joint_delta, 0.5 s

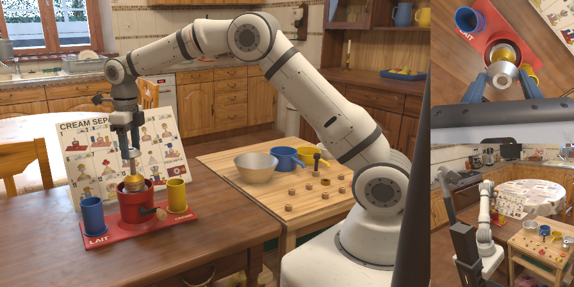R joints -28 39 70 0 71 -12, 631 297 235, 0 0 -100, 63 -77 0, 57. Torso joints 486. Base. Camera -256 676 582, 75 -57 -33, -61 -79 -3

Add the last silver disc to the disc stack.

R501506507500486499493
